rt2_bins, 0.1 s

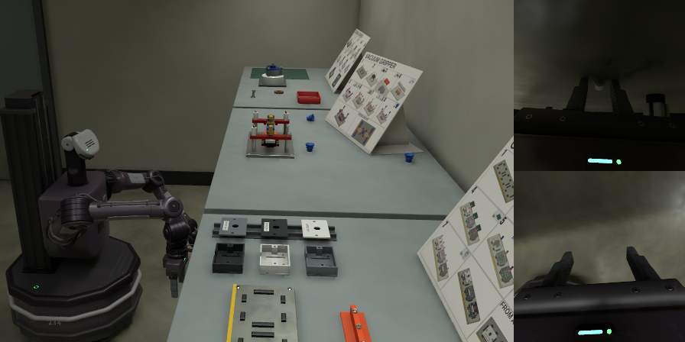R 493 -349 395, 0 0 -100, -10 -100 0, 79. L 530 278 16, 39 -59 -70, 83 55 0, 32. Base. Camera 781 -1840 1390, -2 93 -36, 100 3 2

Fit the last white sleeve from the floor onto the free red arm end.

0 128 128 128 128 128 128 72 128 128 128 129 128 128 187 128 128 128
